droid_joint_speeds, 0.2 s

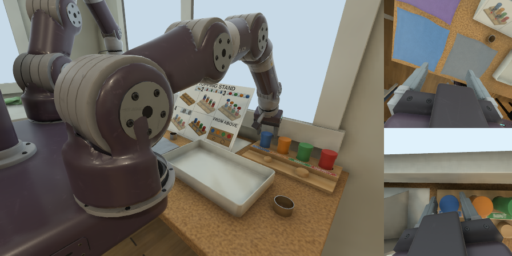R joints -5 69 -2 62 9 22 -13, 709 -122 90, 48 10 -87, 19 -98 0, 56. L joints 41 26 -12 118 3 44 -33, 361 433 246, 8 2 -100, 18 -98 0, 94. Torso joints 715. Base. Camera -31 -401 393, 67 65 -37, 70 -71 2

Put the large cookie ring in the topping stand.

[0.00, -0.16, 0.06, 0.20, 0.04, -0.12, -0.04, 0.41, 0.00, 0.00, 0.00, 0.00, 0.00, 0.00, 0.00, 0.00, 0.001, 0.000, 0.000, 0.00]
